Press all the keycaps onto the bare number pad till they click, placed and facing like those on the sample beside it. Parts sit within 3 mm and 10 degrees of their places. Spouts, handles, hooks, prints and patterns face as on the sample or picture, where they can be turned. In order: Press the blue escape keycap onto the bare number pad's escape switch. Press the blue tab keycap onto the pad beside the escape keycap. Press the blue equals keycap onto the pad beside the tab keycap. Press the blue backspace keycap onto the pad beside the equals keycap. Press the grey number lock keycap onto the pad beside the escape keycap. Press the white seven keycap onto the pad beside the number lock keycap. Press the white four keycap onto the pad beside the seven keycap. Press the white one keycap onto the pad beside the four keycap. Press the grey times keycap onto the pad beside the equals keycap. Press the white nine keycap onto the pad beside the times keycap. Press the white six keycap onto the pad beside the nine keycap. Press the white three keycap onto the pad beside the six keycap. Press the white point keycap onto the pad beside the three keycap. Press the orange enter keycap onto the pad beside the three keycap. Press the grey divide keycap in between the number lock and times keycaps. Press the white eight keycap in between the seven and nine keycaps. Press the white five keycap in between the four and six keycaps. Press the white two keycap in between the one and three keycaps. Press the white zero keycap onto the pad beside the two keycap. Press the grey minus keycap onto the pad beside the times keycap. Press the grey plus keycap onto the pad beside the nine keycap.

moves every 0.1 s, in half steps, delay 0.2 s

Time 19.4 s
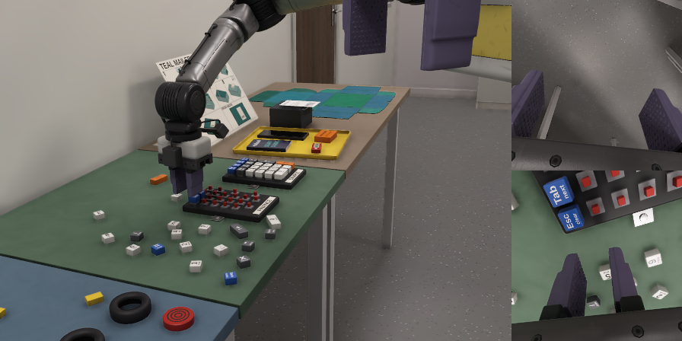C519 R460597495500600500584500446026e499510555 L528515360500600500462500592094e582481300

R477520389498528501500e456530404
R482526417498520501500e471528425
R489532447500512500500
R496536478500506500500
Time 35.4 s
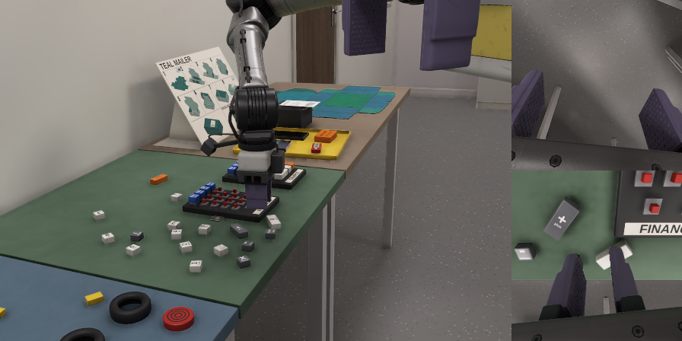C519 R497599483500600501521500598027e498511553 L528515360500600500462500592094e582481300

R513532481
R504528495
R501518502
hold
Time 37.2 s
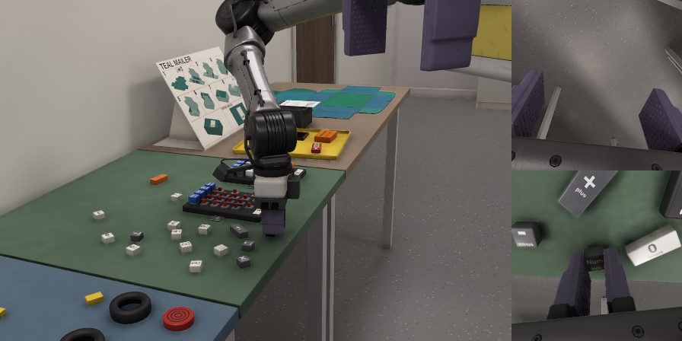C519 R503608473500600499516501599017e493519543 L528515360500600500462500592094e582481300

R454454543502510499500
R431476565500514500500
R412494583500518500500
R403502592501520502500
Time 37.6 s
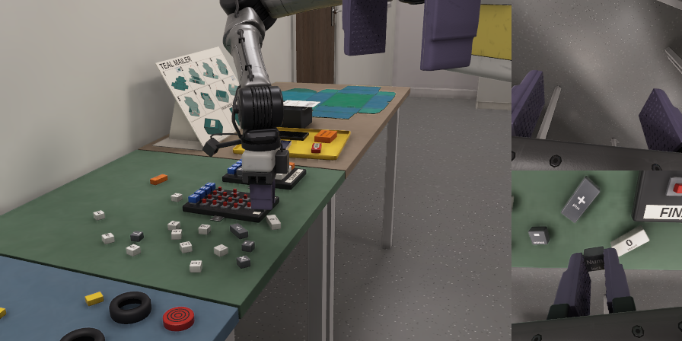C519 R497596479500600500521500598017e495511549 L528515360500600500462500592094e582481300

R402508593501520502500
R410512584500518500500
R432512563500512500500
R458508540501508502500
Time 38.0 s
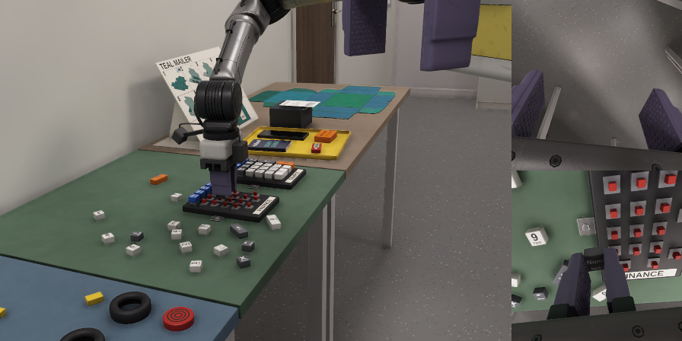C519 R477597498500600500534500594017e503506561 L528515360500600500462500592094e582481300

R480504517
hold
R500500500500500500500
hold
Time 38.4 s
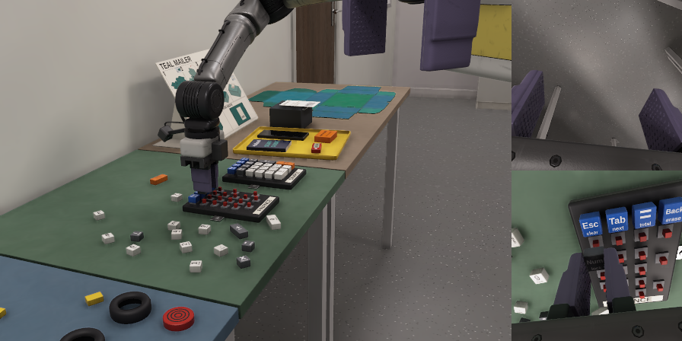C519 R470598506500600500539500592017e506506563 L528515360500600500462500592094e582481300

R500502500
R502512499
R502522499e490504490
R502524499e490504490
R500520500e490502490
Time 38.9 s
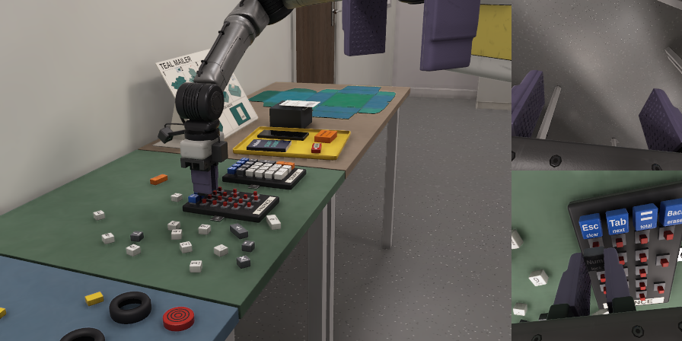C519 R469599506500600500539500592017e505506562 L528515360500600500462500592094e582481300

R506516501e497506495
R507516500
R509522499
R510530497
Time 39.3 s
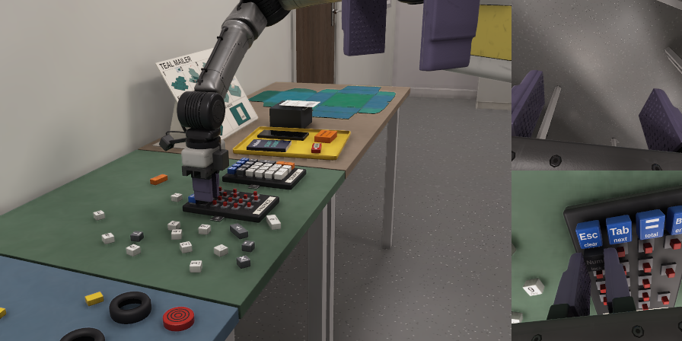C519 R470603506499600500539500592017e504507561 L528515360500600500462500592094e582481300

R510530497
hold
R512530499
hold
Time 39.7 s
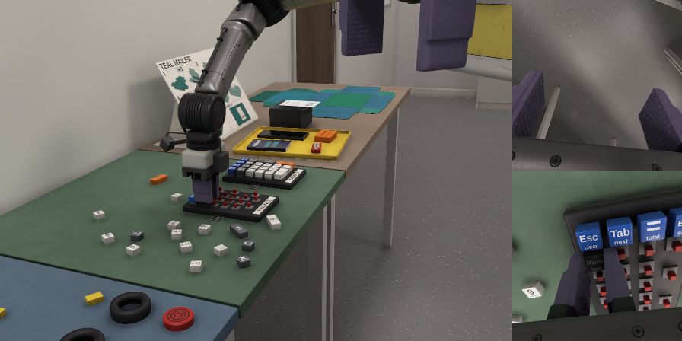C519 R470604506498600500539500592017e503508560 L527516361500600500462500592094e582481300

R510528497
R506516498
R502504499499500496510
R502502499499500498509
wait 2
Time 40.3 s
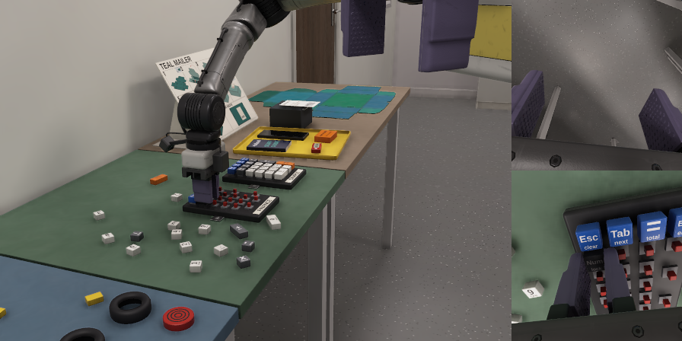C519 R470604506499600500539500592017e504508560 L528516360500600500462500592094e582482300

hold
hold
R500500500
R500490500
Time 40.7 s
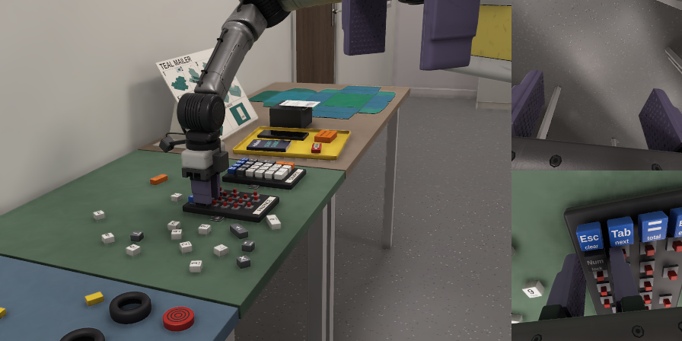C519 R470604505499600500539500592026e504508561 L528515360500600500462500592094e582481300

R500478500
R495472503
R487474512500502500500
R468484528500506500500
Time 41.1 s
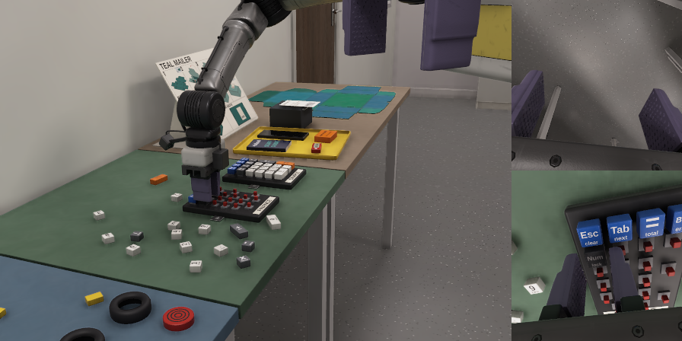C519 R470602505499600500539500592026e504507561 L528515360500600500462500592094e582481300

R451496545500508500500
R439506556500510500500
R436512558500510500500
R449520546500508500500e489506488
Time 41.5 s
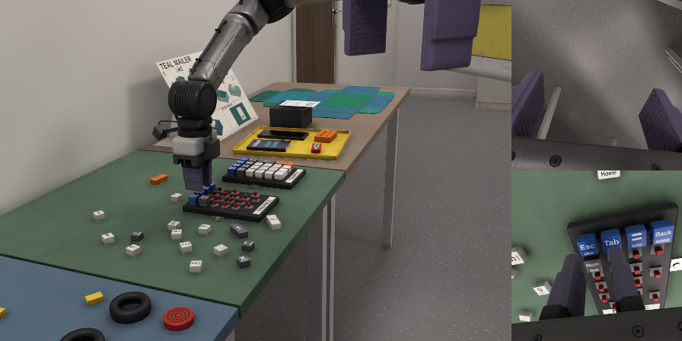C519 R464599511500600500542501591026e506506563 L528515360500600500462500592094e582481300

R467528529500506500500e483504483
R484532512e487508485
R495528503
R503518500
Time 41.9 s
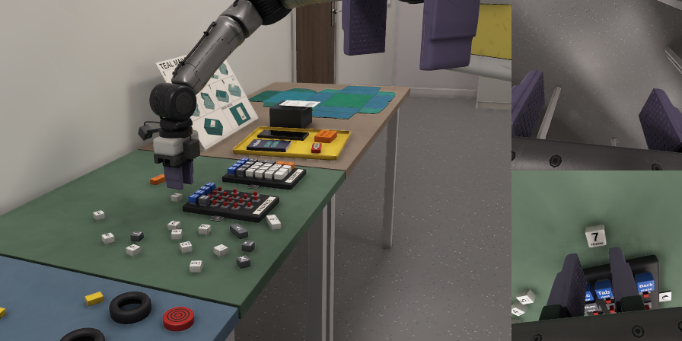C519 R453603521500600500547500588026e504506561 L528515360500600500462500592094e582481300

hold
hold
hold
R497502502
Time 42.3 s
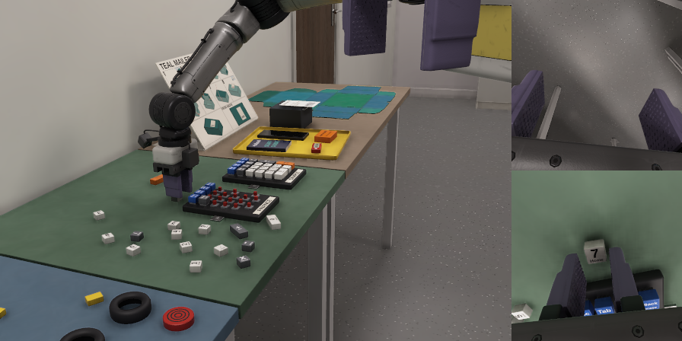C519 R453607521500600500548500588026e503508560 L528515360500600500462500592094e582481300

R497504502500498500500
R497508502
R498512501
R501510502
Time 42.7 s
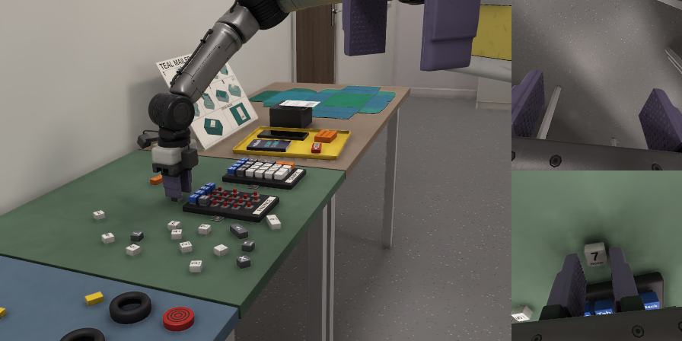C519 R452607521500600500547500588026e503508559 L528515360500600500462500592094e582481300

hold
hold
R500500500500500500485
hold
hold
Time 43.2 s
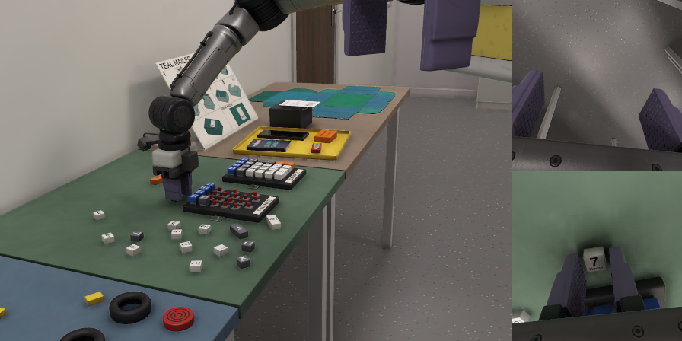C519 R452609522500600500547500588026e502509559 L528515360500600500462500592094e582481300

hold
hold
hold
R500498500
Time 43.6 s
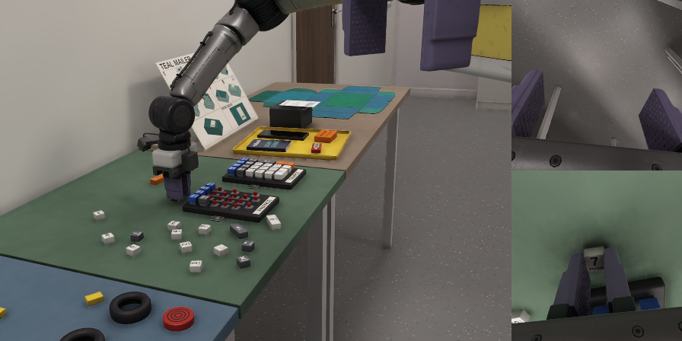C519 R452609521500600500547500588017e502509559 L528515360500600500462500592094e582481300

R500484500500500500493
R500466500
R500450500
R502444499
R515458487500498500500
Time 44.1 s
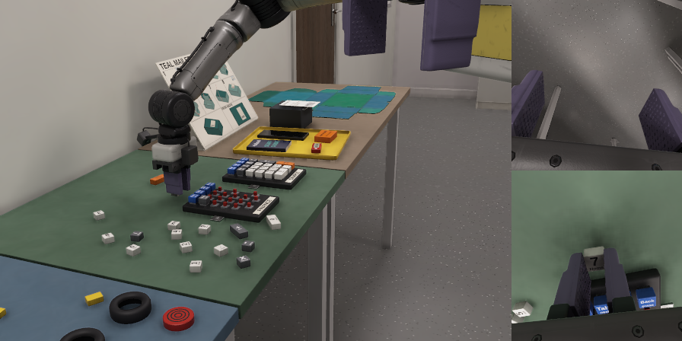C519 R453604521500600500547500588017e503508560 L528515360500600500462500592094e582481300

R531480475500496500500
R555496456500494500500
R571502444500492500500
R578506437500492500500e495496496
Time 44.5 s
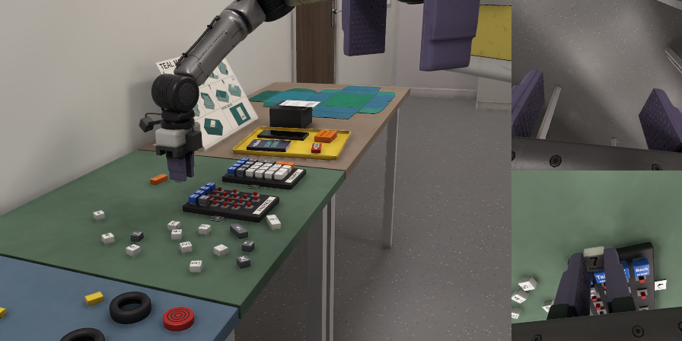C519 R457597518499600500545500589017e507505564 L528515360500600500462500592094e582481300

R574508442499492498500e491500491
R555506456499494498500
R536506472
R517504486500498500500
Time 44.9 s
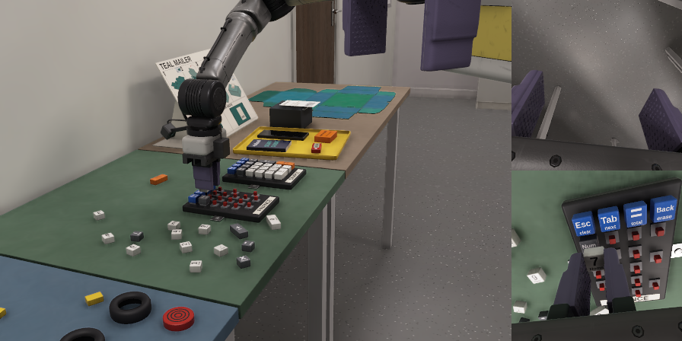C519 R472598506499600500540501592017e506505564 L528515360500600500462500592094e582482300

hold
hold
hold
hold
R501510502
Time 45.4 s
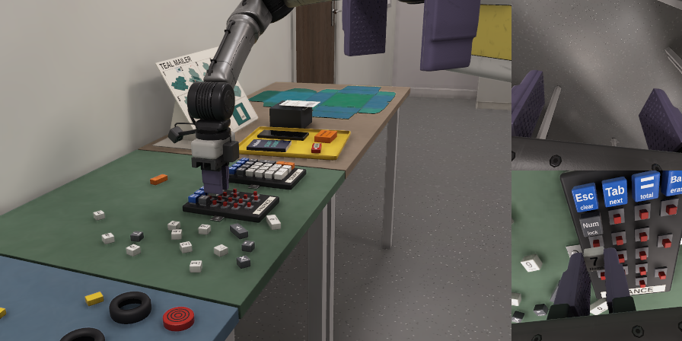C519 R475599503500600500539500592017e506505563 L528515360500600500462500592094e582481300

R501520502
R500526500
R502522499
R504516499
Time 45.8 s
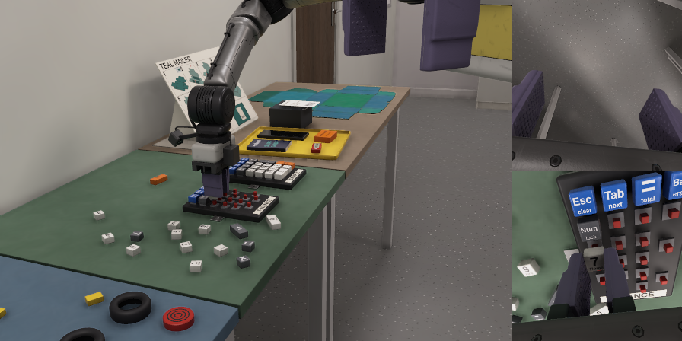C519 R475601503500600500539500592017e505506562 L528515360500600500462500592094e582481300

R507514500
R507522500
R509530499
R510532500500500497500
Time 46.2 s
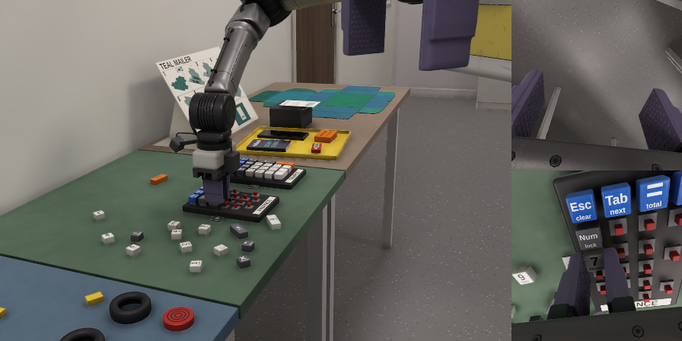C519 R475604503499600500539501592017e504508561 L528515360500600500462500592094e582481300

hold
hold
R506516501
R501504502500500497510
R500502500500500497509
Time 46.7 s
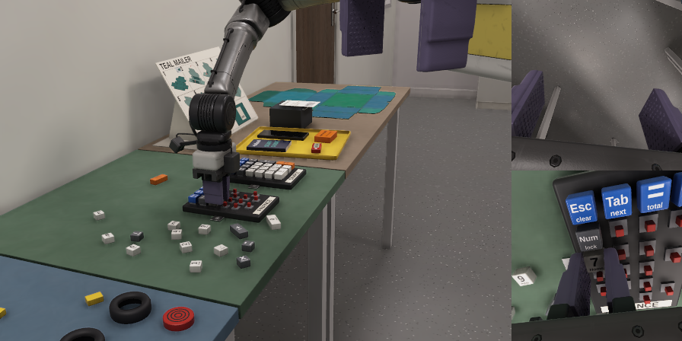C519 R475604503499600500539501592017e504508561 L527516361500600500462500592094e582481300

hold
hold
R500498500
R500488500
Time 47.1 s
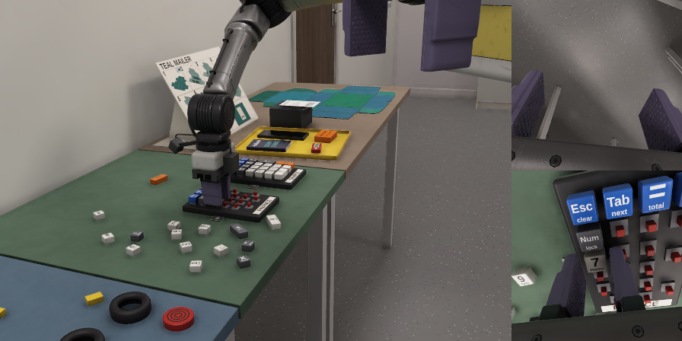C519 R475604503500600500539500592027e504508561 L528516360500600500462500592094e582481300

R499476498498500501497
R495470494500496500500
R489472481500492500500
R471482449500478500500
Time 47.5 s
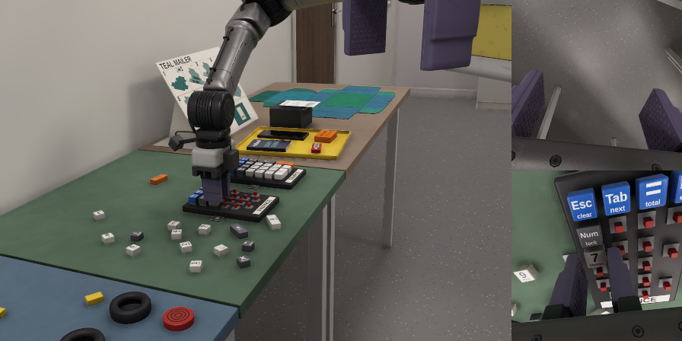C519 R475603503500600500539500592023e505507562 L528515360500600500462500592094e582481300

R457494420500466500500e441504432
R444506398500458500500e429506411
R441514394500456500500
R455524417500464500500
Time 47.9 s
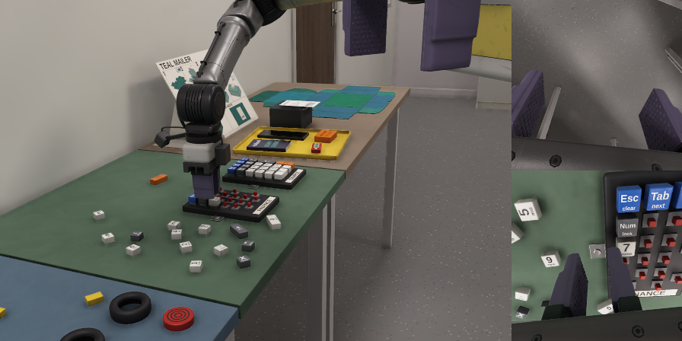C519 R470598494500600500525500597023e499507555 L528515360500600500462500592094e582481300

R473530448500476500500
R488534477
R495530494
R500518500
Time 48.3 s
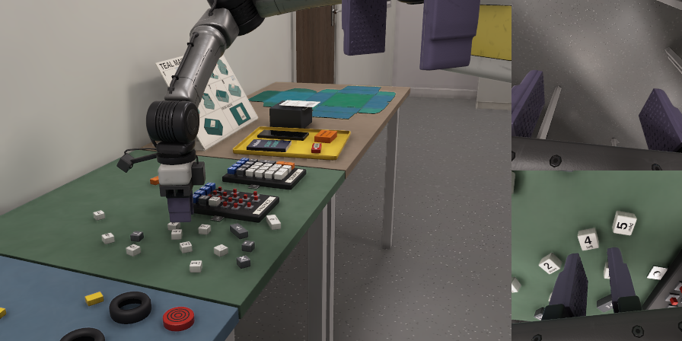C519 R460602477500600500500500600023e488510538 L528515360500600500462500592094e582481300

hold
hold
R500508503500498500500
R498516504500498500488
